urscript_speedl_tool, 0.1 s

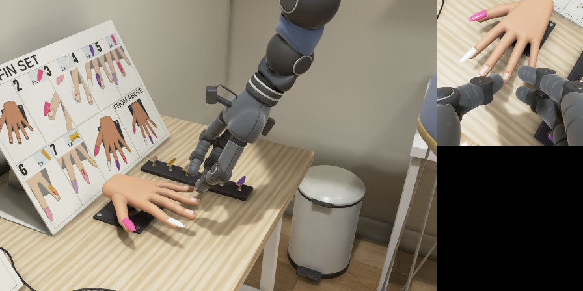R -7 499 774, -50 86 -6, -11 0 99, 16, tips 0 -20 177, 15 19 178, -15 19 178. Base. Camera 599, 2 49 87, 100 -4 0

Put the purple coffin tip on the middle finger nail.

speedl(in_tool([-0.097, 0.074, -0.054, 0.44, -0.06, -0.91]), a=5)
rq_move(227)
set_thumb([0.000, 0.000, 0.000])
set_index([0.000, 0.000, 0.000])
set_middle([0.000, 0.000, 0.000])
set_base([0.000, 0.000, 0.00])
